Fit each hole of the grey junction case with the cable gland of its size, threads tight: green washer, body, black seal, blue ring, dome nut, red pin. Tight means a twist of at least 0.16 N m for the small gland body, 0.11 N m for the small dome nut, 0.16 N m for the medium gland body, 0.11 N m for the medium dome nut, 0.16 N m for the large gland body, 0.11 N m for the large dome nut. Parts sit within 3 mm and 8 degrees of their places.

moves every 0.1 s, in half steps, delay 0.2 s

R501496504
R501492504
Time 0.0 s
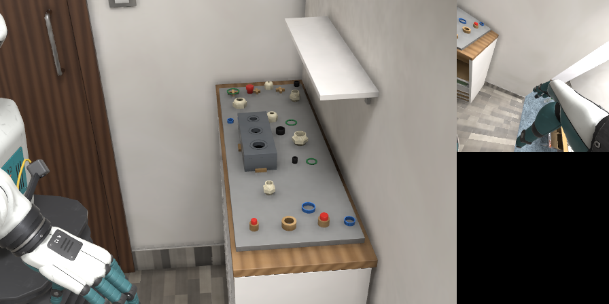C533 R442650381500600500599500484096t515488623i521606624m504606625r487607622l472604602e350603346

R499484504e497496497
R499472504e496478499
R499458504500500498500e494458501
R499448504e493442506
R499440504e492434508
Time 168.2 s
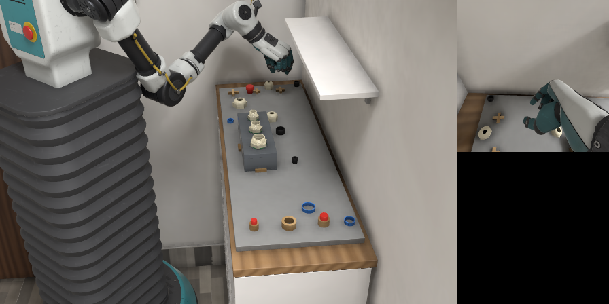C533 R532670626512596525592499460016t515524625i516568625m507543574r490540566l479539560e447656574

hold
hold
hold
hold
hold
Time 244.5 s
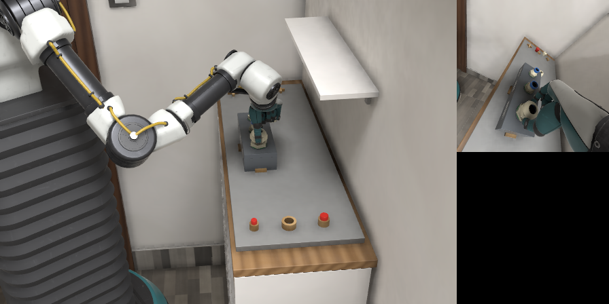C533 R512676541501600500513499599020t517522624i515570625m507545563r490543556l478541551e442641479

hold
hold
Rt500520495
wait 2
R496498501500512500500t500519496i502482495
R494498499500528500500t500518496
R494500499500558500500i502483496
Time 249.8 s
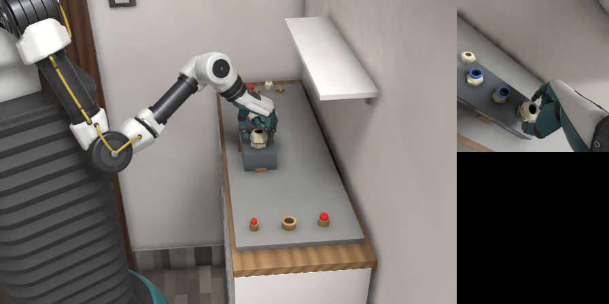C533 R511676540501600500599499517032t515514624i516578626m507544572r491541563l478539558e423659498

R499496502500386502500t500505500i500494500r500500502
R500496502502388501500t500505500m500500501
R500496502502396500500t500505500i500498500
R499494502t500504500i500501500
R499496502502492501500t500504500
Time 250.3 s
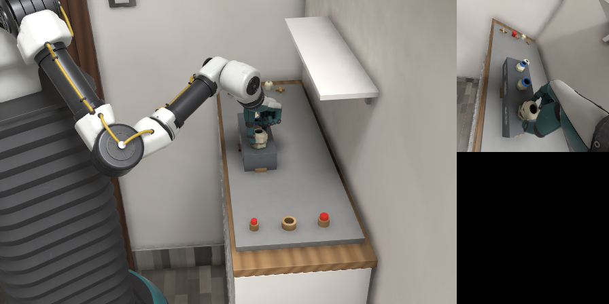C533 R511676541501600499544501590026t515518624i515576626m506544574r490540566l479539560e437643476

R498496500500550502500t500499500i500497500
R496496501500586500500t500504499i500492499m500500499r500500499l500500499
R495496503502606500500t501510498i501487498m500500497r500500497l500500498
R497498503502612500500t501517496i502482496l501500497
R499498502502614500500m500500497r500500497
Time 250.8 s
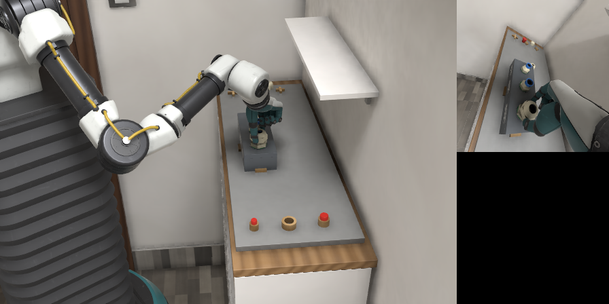C533 R511676541500600499545500589024t515520624i515574626m506544574r490540566l479539560e437643476

R499496502500616498500t502517496i502481495m500500497r500500497l501501497
R499496502500618498500m500500497r500500497
R499496502498620500500m500500497r500500497l500500498
R499496502498624500500m500500497r500500497l500500498
R499496502498626500500
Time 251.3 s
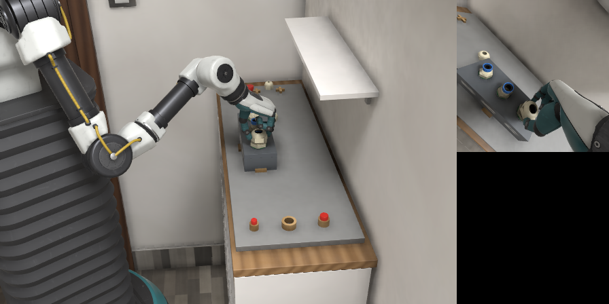C533 R511676541501600501599499517021t515522624i515572625m507544569r490540561l479540555e423659498

R499496502498610500500t501511498i502488498
R499494502498556499500t500503500i500497500m500500501r500500501l500500501
R499496502498492499500t500499500i500502500
R498496500498432500500t501497500i500503500
R498496499498396500500t501495500i500505500m500500501r500500501l501500501
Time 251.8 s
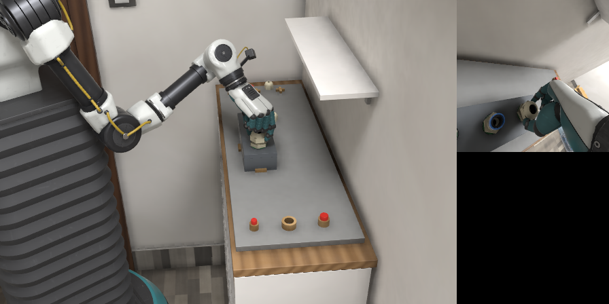C533 R511676541501600501576500436022t514521624i515573626m507544566r490540559l479540553e425659525

R498496499500380500500t500495500m500500504r500500503l500500502
R496496501500380500500t500497500m500500505r500501503
R497496503500382500500m500500505r500501503l500500502
R497496505500382500500r500500503l500500502
R497496505502384500500m500500502
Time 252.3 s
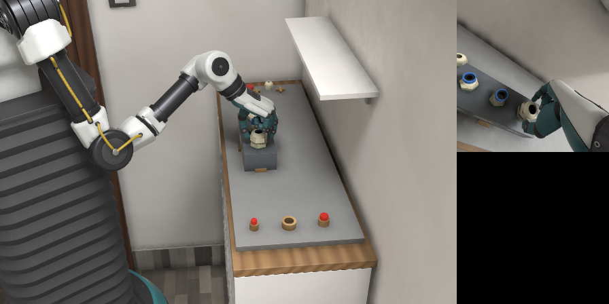C533 R511676540500600499600500507030t515516624i515578626m507544571r490540562l478540556e423660502

R497496503502386501500t500503500i500497500r500500502l500500503
R498496500500388502500t500505500i500494500
R500494502500388500500t500505500
R499494502502408500500t500504500i501499500
R497494503504446501500t500501500i501496500
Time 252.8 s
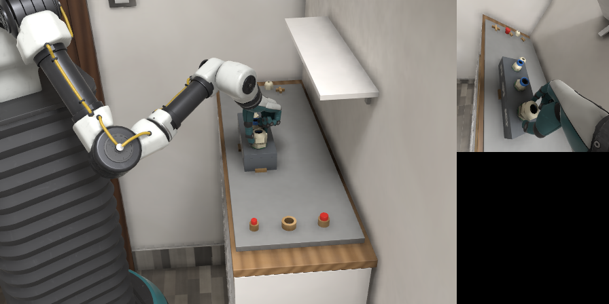C533 R511676540501600499552501586027t515518624i514576626m507544574r490540566l478539560e435644476

R497494503502480501500t500508499i501490499m500500499r500500499l501500498
Rt501514497i502484497m500500497r500500497
Rt501510498i501490498l501500497
R498496500t501507499i501493499m500500497r499500497
R498496500500512500500m500500497r499500497l500500498
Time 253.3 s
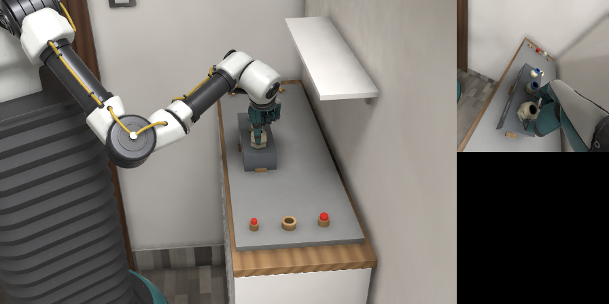C533 R511676541501600500512500599023t515520624i515573626m507544573r491541564l479539559e442640478

R498498500500528500500m500500497r500500497l500500498
R498498500500558500500m500500497r500500497l500500498
R498498500500586500500t501509499i500491498m500500497r500501497l501501498
R496498501500604500500t501509499i500491498m500500497l501501498
R497498503502610500500t502511498i501489497m500500497r500501498l500501498
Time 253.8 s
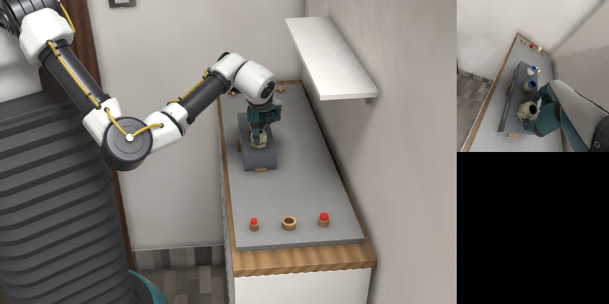C533 R511676541501600500530500595022t515521624i515572626m507544568r490540560l479540555e439641476

R499498502500616498500t502513497i502486497r500501498l500500498
R499496502500616498500t502514497i502484497m500501498l500501498
R499496502500616500500t502517496i502482496r500501499
R499498502500620500500r499501499l500501499
R499498502498624500500
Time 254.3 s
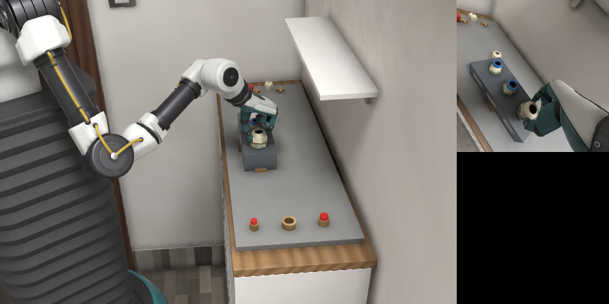C533 R511676541501600501594499535021t515522624i515572625m507544564r490542557l479541552e425656491

R499496502498626500500
R499496502498608500500t501512498i501489498
R499496502498554500500t500503500i500497500
R499496502498492500500t500499500i500502500
R498496500498432500500t501497500i500503500
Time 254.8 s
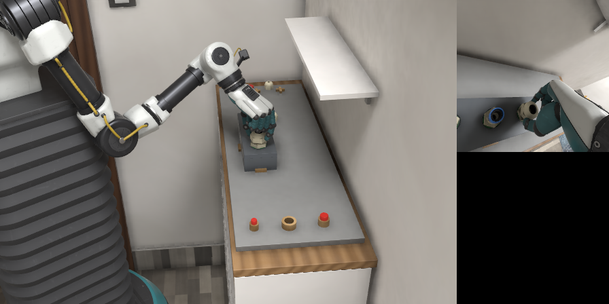C533 R511676541501600501581500441021t515521624i514571625m507545563r489543556l478542551e424660523

R496496499498394500500t501494500i501507500m500500501r500499501l500499501
R496498499498376500500t500494500i501506500m500499505r501499504l500498504
R496496501498374500500t500495500m500498507l500499503
R497496503500378500500t499499500i500501500m500499507r500499507l501499505
R497496505500382500500t500501500i500499500m500500506
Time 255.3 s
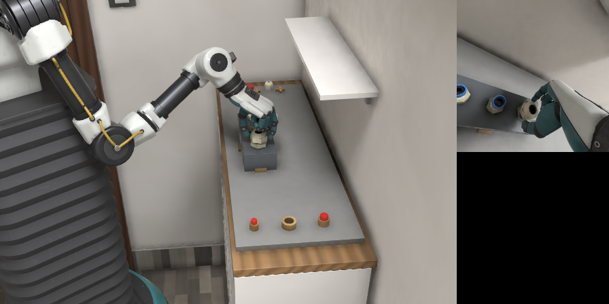C533 R511676540501600500599499488031t515515624i515578626m507544565r490541557l478541552e422661509

R497498505500384500500t500502500r500499505l500500503
R497496503500386502500t500504500i500496500m500500503l500499503
R498496500502386501500t500505500i500494500
R500494502502388501500t500505500i500494500
R500494502502418501500t500504500i500494500
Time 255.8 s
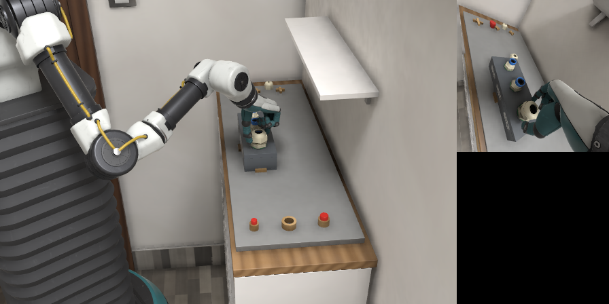C533 R511677541501600498566501575030t515515624i515578626m507543574r490540565l478540558e432647478

R499494504502470501500t500504500i500499500
R496498501502528500500t500504500
R496498501502574500500i501493498m500500499
R496498501502598500500t501510498i502486497m500500497r500501498l501501498
R497496503500610500500t501516496i502481495r500500497
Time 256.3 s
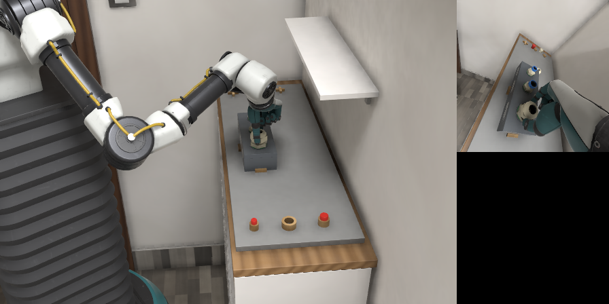C533 R511676541501600500526500597023t515520625i515573626m507543575r490540566l478539560e440641477

R499496502500612500500t502516496i502481495m500500497l501501497
R499496502500616500500t502516496i502480495m500500497r500500497
R499496502500616498500m500500497r500500497l500500498
R499496502500618498500i502481495m500500497r500500497l500500498
R498496500500624500500m500500497r500500497l500500498
